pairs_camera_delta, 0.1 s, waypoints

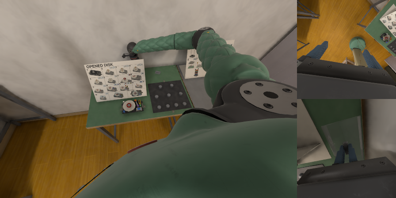R -126 -288 1015, 0 53 85, -15 -84 52, 13. L -678 -6 150, 0 53 85, 85 -44 28, 110. Base. Head -32 58. Camera 770, 1 -53 -85

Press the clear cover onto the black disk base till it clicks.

R: position x=+43 y=-24 z=-62 rotation rx=-0.2 ry=+0.2 rz=+0.6 grip=-13 | L: position x=+0 y=+0 z=+0 rotation rx=+0.0 ry=-0.1 rz=+0.0 | base forward=+0 left=+0 turn_left=+0.0 | head pan=+0.2 tilt=-0.1
